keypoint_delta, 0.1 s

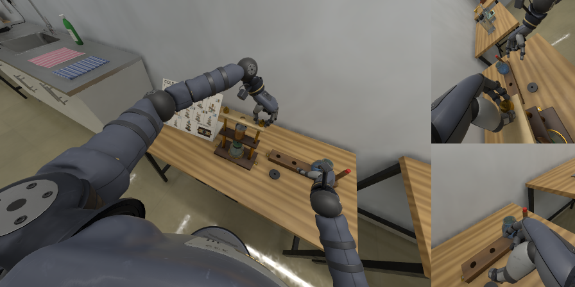R 394 551 279, -12 65 75, 99 0 15, 46, tips 15 5 124, 15 88 126, 6 44 74, -10 40 66, -22 39 60. L 197 435 439, 1 100 1, -93 0 38, 20, tips 21 -29 124, 25 -66 126, 4 -61 125, -10 -43 56, -22 -42 51. Base. Camera 1452, 0 80 60, 100 0 0

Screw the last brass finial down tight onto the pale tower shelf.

R529508504529503509522503491t500500500i501500500m500500499r500500500l500500500 L500500498488500506512500495t497509500i500491500m501488500r500501504l500500502 B500500500
